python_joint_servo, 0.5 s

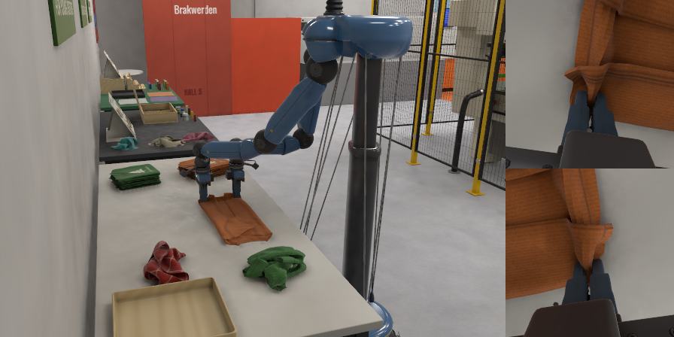R joints -24 3 92 0 -94 0, 423 -63 23, 1 1 -100, 40 -91 0, 8. L joints -24 31 52 0 -83 -132, 562 0 24, 0 0 -100, -40 91 0, 8. Torso joints 753. Base. Camera 176 1918 800, 8 -95 -31, -100 -9 0
right.servo_j([-0.418, 0.045, 1.613, 0.003, -1.646, 0.002])
right.gripper.move(0.008)
left.servo_j([-0.419, 0.537, 0.909, 0.004, -1.449, -2.306])
left.gripper.move(0.008)
torso.move(0.753)
base.move(0.000, 0.000, 0.000)

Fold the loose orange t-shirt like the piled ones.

right.servo_j([-0.440, 0.013, 1.833, 0.001, -1.763, 0.024])
right.gripper.move(0.006)
left.servo_j([-0.403, 0.487, 1.177, 0.004, -1.668, -2.322])
left.gripper.move(0.007)
